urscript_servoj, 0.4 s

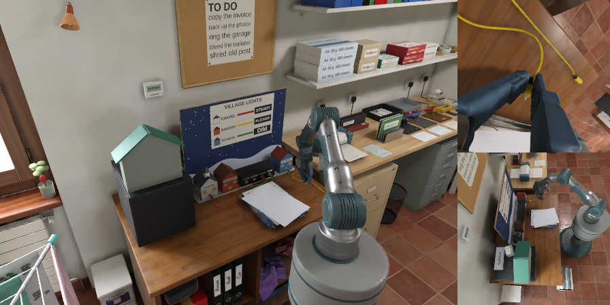R joints 18 56 81 -14 52 -132, 592 -231 65, -21 -13 -97, -81 -54 24, 10. Torso joints 191. Base. Camera -660 642 1106, 82 -26 -50, -31 -95 -1
servoj([0.3148, 0.9824, 1.4215, -0.2377, 0.9064, -2.3093])
rq_move(228)
set_torso([0.191])
set_base([0.000, 0.000, 0.0000])

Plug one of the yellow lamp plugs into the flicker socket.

servoj([0.2847, 1.0687, 1.1844, -0.0699, 1.0543, -1.9003])
rq_move(234)
set_base([0.000, 0.000, -0.0002])
